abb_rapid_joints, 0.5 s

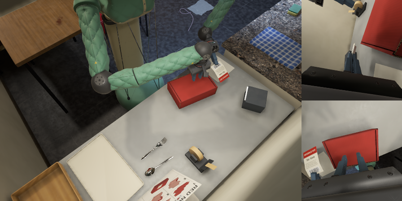R joints 63 22 -72 102 67 -101 82, 717 50 186, 0 0 -100, -14 -99 0, 30. L joints 57 65 -95 128 -30 -48 17, 682 229 152, 91 -31 -26, -28 -3 -96, 0. Torso joints 831. Base. Camera 1206 -503 1151, -45 23 -86, 54 84 -5
T_ROB_R: MoveAbsJ [63.4,22.3,-71.6,102.1,67.0,-101.4,81.6], vmax, fine, tool0;
T_ROB_R: g_MoveTo 29.7;
T_ROB_L: MoveAbsJ [56.9,64.9,-95.3,127.9,-29.9,-48.5,17.4], vmax, fine, tool0;
T_ROB_L: g_MoveTo 0.2;
Set_torso [831.3];
Set_base [0.0,0.0,0.0];

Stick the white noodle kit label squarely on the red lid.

T_ROB_R: MoveAbsJ [63.5,22.3,-71.6,102.1,66.9,-101.5,81.7], vmax, fine, tool0;
T_ROB_L: MoveAbsJ [56.5,54.9,-97.5,128.5,-32.0,-49.5,12.3], vmax, fine, tool0;
T_ROB_L: g_MoveTo 0.0;
Set_base [-0.2,0.1,0.1];
